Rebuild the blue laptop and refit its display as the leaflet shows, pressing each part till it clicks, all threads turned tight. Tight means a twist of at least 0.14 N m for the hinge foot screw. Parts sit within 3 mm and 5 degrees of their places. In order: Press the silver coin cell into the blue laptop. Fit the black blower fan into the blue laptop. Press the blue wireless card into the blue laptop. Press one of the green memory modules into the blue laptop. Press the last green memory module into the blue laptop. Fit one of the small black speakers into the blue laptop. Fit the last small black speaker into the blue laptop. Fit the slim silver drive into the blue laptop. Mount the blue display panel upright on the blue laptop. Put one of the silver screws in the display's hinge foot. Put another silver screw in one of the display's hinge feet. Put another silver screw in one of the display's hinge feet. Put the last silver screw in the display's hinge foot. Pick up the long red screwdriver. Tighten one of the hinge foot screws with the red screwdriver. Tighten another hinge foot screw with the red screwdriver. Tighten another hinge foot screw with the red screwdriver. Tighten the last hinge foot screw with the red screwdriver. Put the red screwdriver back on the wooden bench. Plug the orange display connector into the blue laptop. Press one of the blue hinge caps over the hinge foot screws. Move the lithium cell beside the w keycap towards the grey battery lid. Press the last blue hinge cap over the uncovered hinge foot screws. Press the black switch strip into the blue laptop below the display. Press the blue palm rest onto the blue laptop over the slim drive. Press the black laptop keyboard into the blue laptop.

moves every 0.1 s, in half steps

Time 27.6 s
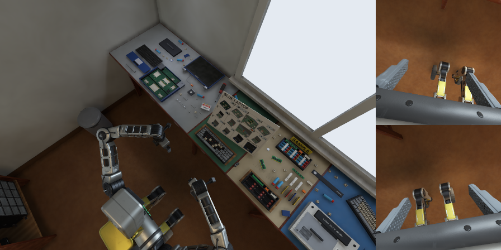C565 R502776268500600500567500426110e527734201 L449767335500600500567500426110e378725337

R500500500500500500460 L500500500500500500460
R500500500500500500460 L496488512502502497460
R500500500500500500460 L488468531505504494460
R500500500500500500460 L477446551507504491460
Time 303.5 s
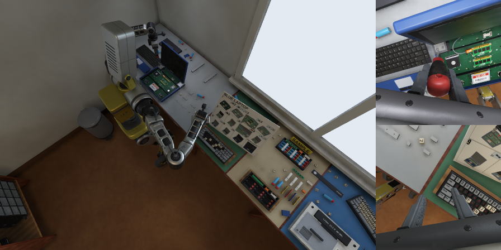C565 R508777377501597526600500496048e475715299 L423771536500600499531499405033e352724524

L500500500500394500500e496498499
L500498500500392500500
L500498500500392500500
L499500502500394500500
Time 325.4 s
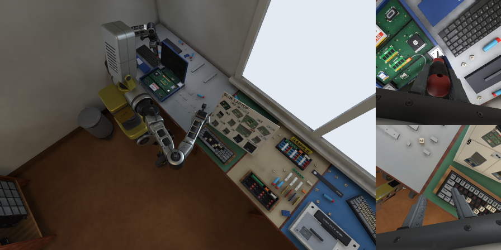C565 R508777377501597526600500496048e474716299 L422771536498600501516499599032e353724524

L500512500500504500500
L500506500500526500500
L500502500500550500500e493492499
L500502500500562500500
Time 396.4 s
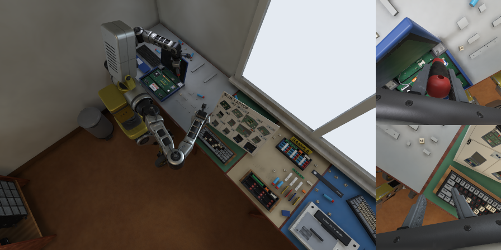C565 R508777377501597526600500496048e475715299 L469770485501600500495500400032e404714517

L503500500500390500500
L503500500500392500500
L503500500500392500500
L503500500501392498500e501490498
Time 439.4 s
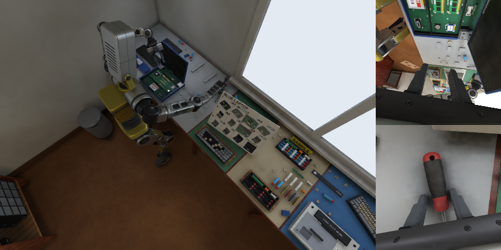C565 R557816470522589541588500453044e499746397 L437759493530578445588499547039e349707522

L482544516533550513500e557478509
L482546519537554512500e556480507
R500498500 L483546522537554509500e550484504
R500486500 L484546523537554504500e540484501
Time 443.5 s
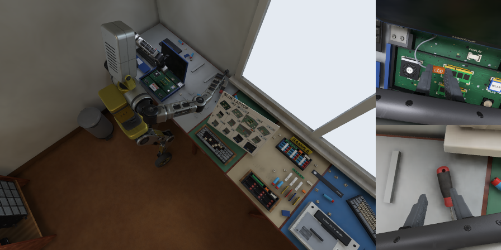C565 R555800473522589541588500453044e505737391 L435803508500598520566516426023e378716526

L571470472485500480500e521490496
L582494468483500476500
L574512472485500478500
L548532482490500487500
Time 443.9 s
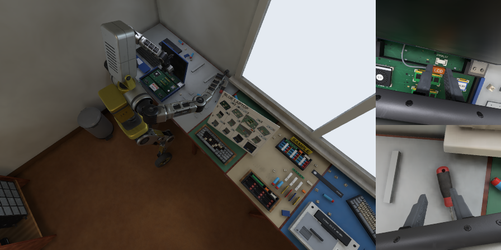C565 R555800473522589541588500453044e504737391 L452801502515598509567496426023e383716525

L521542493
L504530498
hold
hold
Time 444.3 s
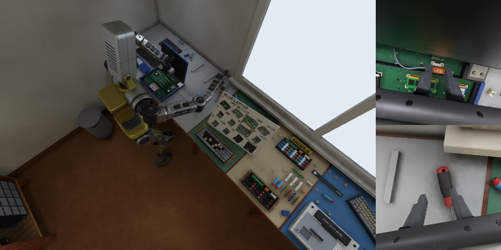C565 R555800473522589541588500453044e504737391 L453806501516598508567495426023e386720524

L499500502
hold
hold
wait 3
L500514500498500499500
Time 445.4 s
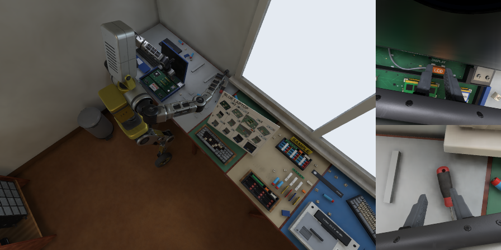C565 R555800473522589541588500453044e504737391 L453811501517598508566494425023e386723524

L500508503
L500506503
L502502501
L503502500
L504504498
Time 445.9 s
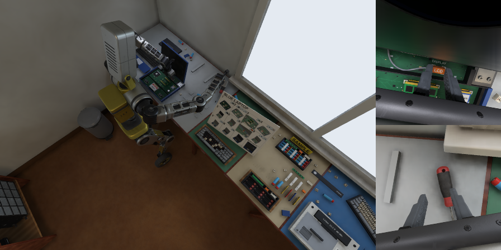C565 R555800473522589541588500453044e504737391 L453812502517598508566495425023e386723524

L504504495e510498497
L499504494
L497504495
L493504497
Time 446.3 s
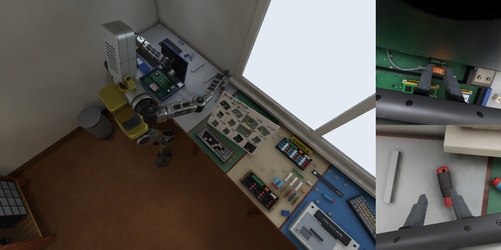C565 R555800473522589541588500453044e505737391 L453812501517598509566495425023e387723524

L493504499
L498504503499500502500
L498504506
L499504507
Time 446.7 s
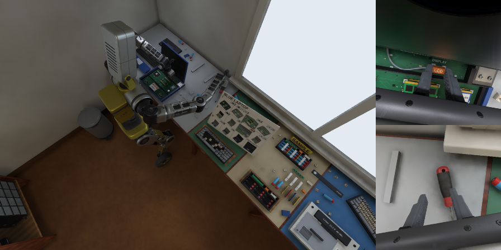C565 R555800473522589541588500453044e505737391 L453812501517598508566494425023e386723524

L502504507
L505504507
L506504505
L506504502
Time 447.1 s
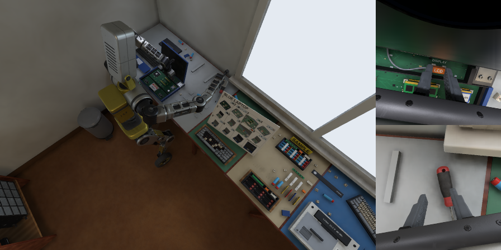C565 R555799473522589541588500453044e505737391 L453812501516598507566495425023e387723524

L504504501
L502506501
L502510501
L500516503
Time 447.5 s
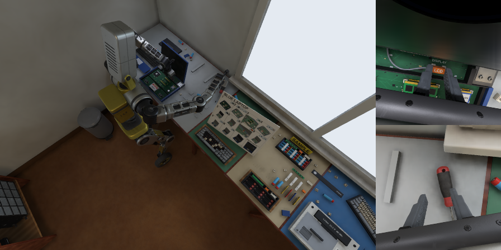C565 R555799473522589541588500453044e505737391 L453812501517598508566495425023e387723524

L502522501
L500528503
L502532501
L500538503
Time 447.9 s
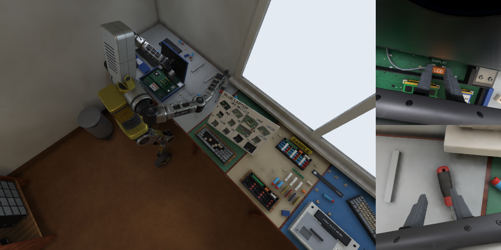C565 R554799473522588541588500453044e504737391 L453812501517598508566495425023e387724524

hold
L500538503
hold
hold
L500526503
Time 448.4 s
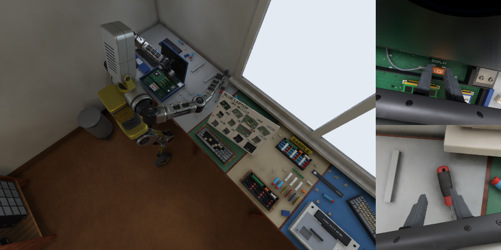C565 R554799473522588541588500453044e504737391 L453813501517598509566495425023e387724524

L500516503
L500506503
L500498503
L502496501
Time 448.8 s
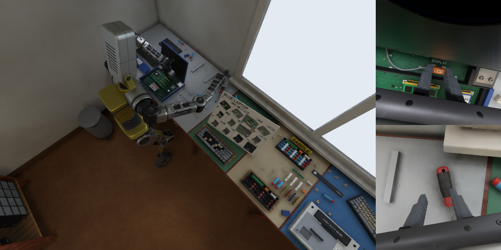C565 R555800473522589541588500453044e505738391 L453813501517598508566495425023e387724524

hold
hold
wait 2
R489476491
R477450481 L500498503498500499510
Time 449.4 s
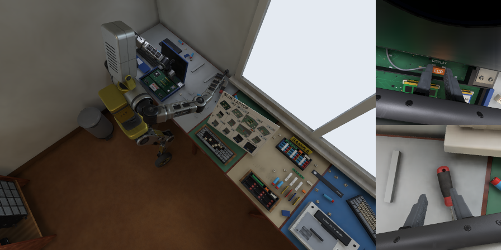C565 R554798473521589541588500453044e506737389 L453813501516598508566495425023e387724524

R466424473 L500498503498500499507
R458410469
R455400467
R453398465500500500500e514450444
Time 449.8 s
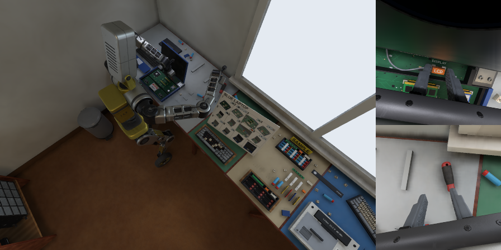C565 R546779466522588541588500453044e511728375 L453812501517598507566494425029e386724524

R453398465e508448448
R453400465e507452457
R453400465e502454463
R453400465 L500500500e503496500
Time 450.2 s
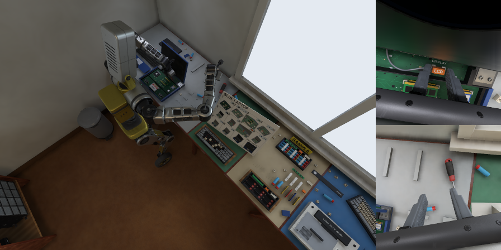C565 R536758458523588541588499453044e512718365 L453812501517598507566494425029e386724524

R453396465 L500486500e503486500
R453396465 L500468500502500501533
R452398464 L500444500500502500500
R453400465 L500424500500506500500
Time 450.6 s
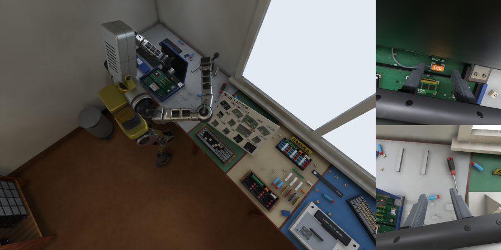C565 R526736451522588541588500453044e511709359 L453806502517598508566495425062e385719525

R457404468 L498408496499518502500
R461414472 L497396495499528504500
R470434476 L497390495498534506500e476446498
R480454484 L497388495498536506500e481446495
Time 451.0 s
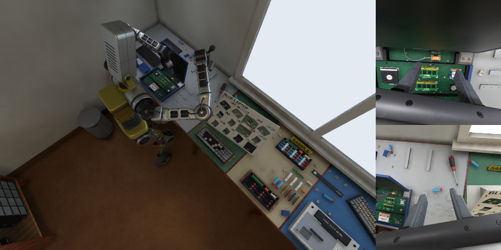C565 R518718444522588541588500453044e509701357 L452784501516599504552495414062e379710525

R489476491 L497390495499536507500
L497390495501536506500
L497390495501536506500
L495390496501536506500
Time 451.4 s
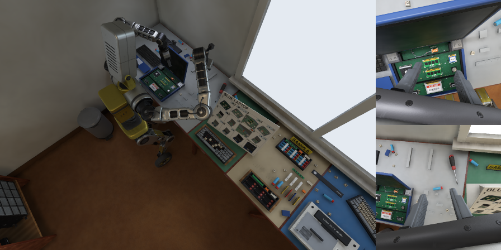C565 R516715443522588541588500453044e509700357 L451760500512599500527497404062e377701523

L495390496499536507500e503458487
L495390496501536506500e505454484
L497390495501536506500e509456482
L497390495502534507500
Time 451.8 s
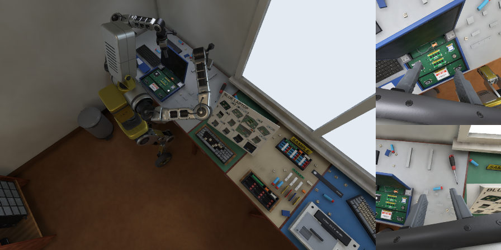C565 R516715443522588541588500453044e509700357 L450736498508600497501497400062e377692520

L495390496503534505500
L495388496502536504500
L495390496502536504500e521452471
L497392498503534505500e518436458
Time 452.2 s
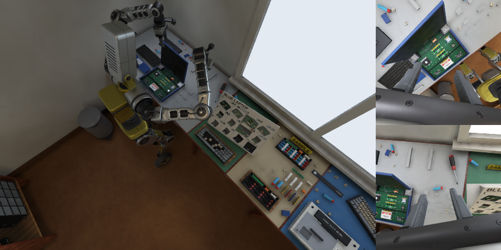C565 R516715443522588541588500453044e509700357 L449712498504600497474498403062e382683515

L497400498503532505500e512430450
L497410498502530504500e507434447
L498432499503522502500e503448454
L498454499504514501500e503464467
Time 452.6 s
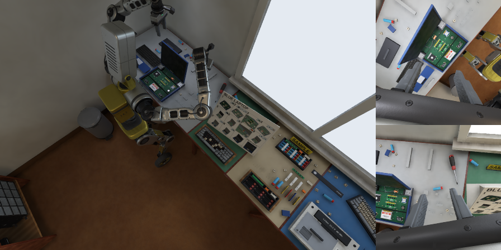C565 R516715443522588541588500453044e509700357 L449693497501600499455499411062e384669505

L500478500502508501500e502482481
hold
L500500500
hold
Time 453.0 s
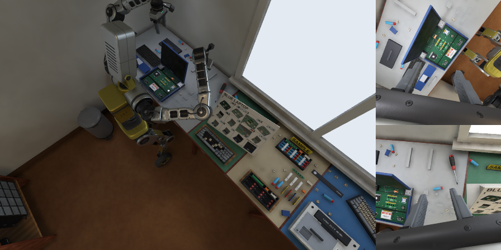C565 R517715443522588541588500453044e509700357 L448690497500600500452500413062e384667502

hold
hold
B498500503
B490500511
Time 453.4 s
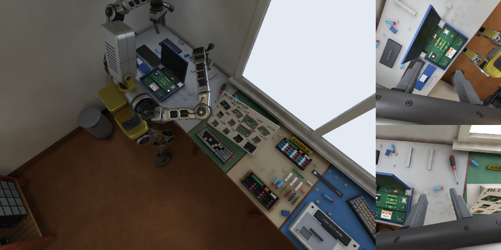C565 R516715444522588541589500454044e509700357 L448690497500600500452500412062e383667502

L499500502 B480500523
R494498501 B469499536
B459498548
L496498499 B450497558
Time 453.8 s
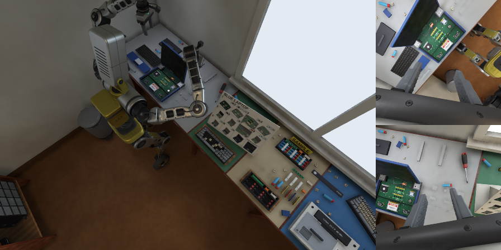C565 R502715448518589543593500462044e503700361 L429690494500600499461499408062e364667493

R498498499 B444497565
B439496571
L498500499 B435496575
R500500500 B433495578
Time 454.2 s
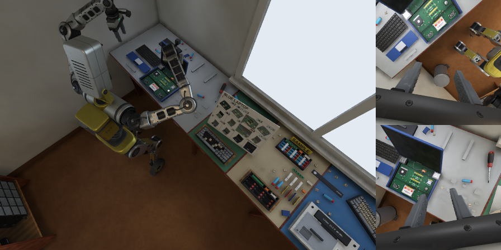C565 R471715452508589546598500482044e490700367 L390690482500600499481499402062e327667467

B434495578
B436495576
B439496571
B444496565
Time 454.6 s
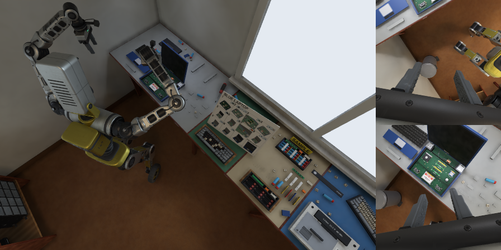C565 R434715447497588546600500507044e475700370 L347690456500600500506500400062e293667431

R501500498 B451497557
B460498548
L505502504 B469499536
R503502502 B480500524
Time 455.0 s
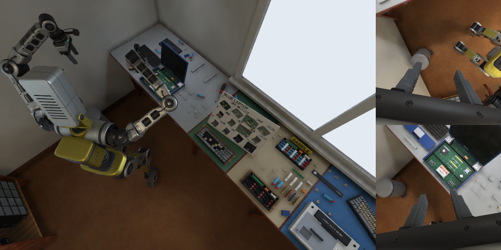C565 R415715441491588546598500520044e466700370 L329690439501600500519500402062e276667403

B490500512
R504502501 B502500509
L503500502 B513500517
R499502504 B525501532
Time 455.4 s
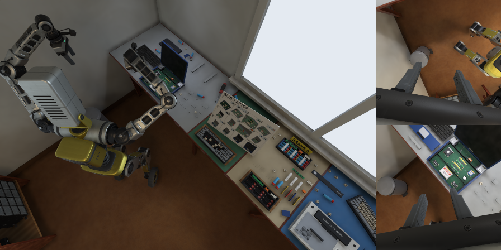C565 R413715443489588546597500524044e464700374 L326690438500600500522500402062e274667400

L496502505 B535502548
R496502505 B544502560
B549503568
R499500502 B552503571
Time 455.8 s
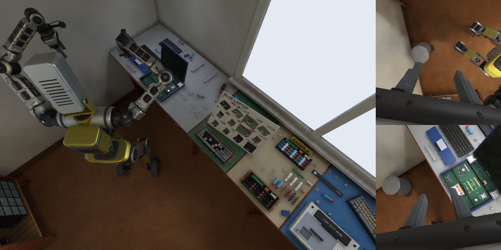C565 R391715475480588542591500542044e457700411 L307690453500600500540500409062e265667404

B552504571
B549503568
B543503561
B535502550
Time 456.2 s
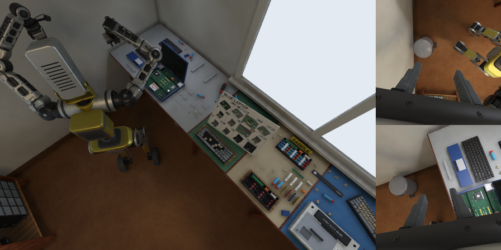C565 R363715500473589538581500559044e440700452 L285690463501600500557499418062e253667407

R502498497 B526501536
B514500520
L504498498
R505498497 L505498497
